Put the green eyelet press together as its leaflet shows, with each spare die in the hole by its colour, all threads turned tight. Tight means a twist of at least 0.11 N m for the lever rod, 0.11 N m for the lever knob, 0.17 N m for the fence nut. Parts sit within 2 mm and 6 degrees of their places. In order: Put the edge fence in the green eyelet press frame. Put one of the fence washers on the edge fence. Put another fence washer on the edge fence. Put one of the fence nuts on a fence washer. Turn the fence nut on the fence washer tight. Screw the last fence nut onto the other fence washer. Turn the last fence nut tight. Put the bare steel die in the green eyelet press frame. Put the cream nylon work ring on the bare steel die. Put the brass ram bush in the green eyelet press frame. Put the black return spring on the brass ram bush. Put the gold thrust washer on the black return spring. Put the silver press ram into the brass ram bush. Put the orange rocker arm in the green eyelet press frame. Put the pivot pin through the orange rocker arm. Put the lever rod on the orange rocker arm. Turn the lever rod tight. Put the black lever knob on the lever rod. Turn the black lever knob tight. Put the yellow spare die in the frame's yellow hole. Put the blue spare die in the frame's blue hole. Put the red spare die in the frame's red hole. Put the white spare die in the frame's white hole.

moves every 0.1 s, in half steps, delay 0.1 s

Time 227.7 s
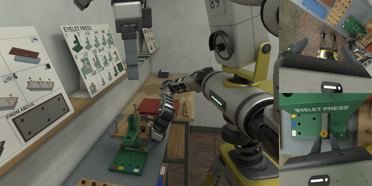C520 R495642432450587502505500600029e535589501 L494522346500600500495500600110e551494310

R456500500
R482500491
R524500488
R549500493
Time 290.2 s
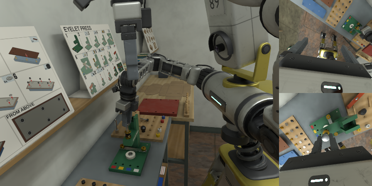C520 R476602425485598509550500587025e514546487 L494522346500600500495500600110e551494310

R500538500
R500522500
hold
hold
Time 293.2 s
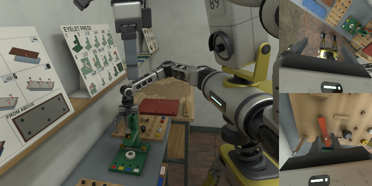C520 R474637480500600500600500506036e537561508 L494522346500600500495500600110e551494310

R499518498
R499534498
R500540500
R500532500
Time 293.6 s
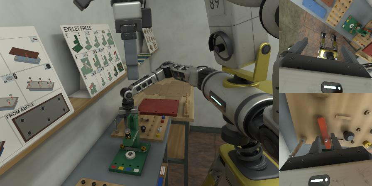C520 R474641480500600500600500506036e536562508 L494522346500600500495500600110e551494310

R500518500
hold
hold
R500500500500500500465
hold
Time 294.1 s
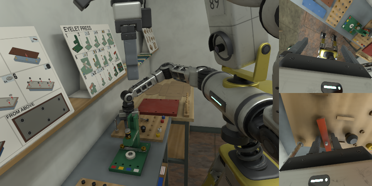C520 R474645480500600500600500506036e535564507 L494522346500600500495500600110e551494310

hold
hold
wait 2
R500474497503506500500
R500446490508514501500
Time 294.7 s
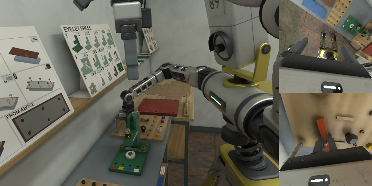C520 R474645480500600500600500506019e535564507 L494522346500600500495500600110e551494310

R496418480514522501500e493470495
R497402471516528500500e484464490
R496396464513526500500e477464485
R498400457509522498500
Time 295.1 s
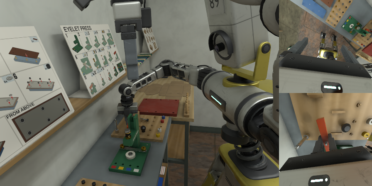C520 R473629477500600509600500491019e534558507 L494522346500600500495500600110e551494310

R498402450502516499500
R500406443496508501500
R502414433490502500500
R506424422486500501500
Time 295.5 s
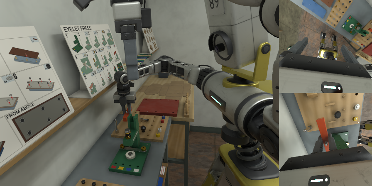C520 R473609466502599510598500479019e530552503 L494522346500600500495500600110e551494310

R511442410484498503500e481472480
R516460404487500503500
R520480405491504502500
R521498415497508500500
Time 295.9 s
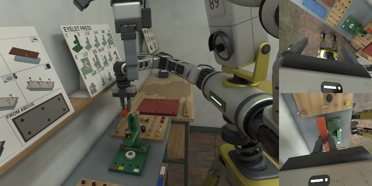C520 R475596448500600501598500479019e526547499 L494522346500600500495500600110e551494310

R518512443500508500500
R510516471500506500500
R504510492500504500500
hold
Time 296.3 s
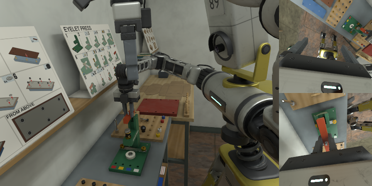C520 R479598435500600500597500474019e520546494 L494522346500600500495500600110e551494310

R500498500
hold
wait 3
R499504498
R497510497
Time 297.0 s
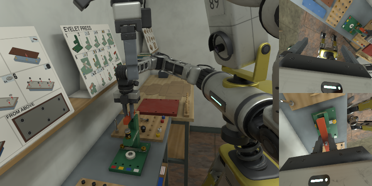C520 R479598435500600500596500474019e520546494 L494522346500600500495500600110e551494310

R499508498
R502504499
hold
R503504497500498500500
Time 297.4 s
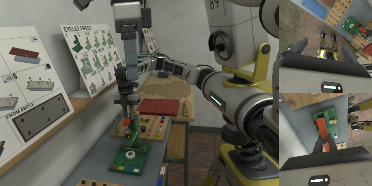C520 R479600435500600500596500474019e520547494 L494522346500600500495500600110e551494310

R500504500
R500502500
R498500501
hold
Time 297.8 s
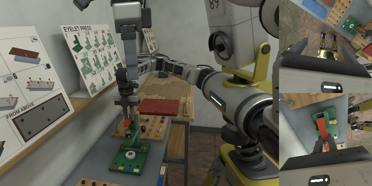C520 R479601434500600500597500474019e520547494 L494522346500600500495500600110e551494310

R500498500
hold
R500500500
R500512500
R500526500
R501526502
